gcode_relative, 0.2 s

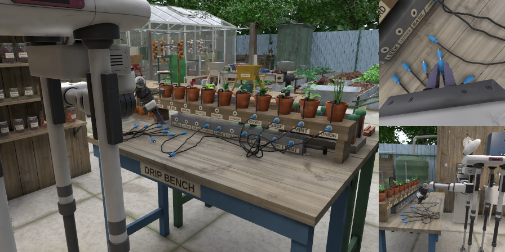R 686 277 81, 39 -30 -87, -62 -79 0, 12. Base. Camera -272 -782 438, 71 65 -26, 67 -74 -1

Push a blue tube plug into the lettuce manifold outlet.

G91 G1 X37.4 Y2.7 Z-1.2 A-0.4 B-0.4 C15.7 S0.2
